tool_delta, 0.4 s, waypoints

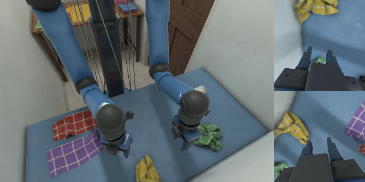R -50 558 129, 7 98 -16, -94 12 32, 45. L 189 543 163, 7 98 -20, -33 21 92, 45. Base. Camera 1444, 2 79 61, 100 -2 0

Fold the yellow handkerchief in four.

R476457531496490462500 L476508503500500500500 B500500500
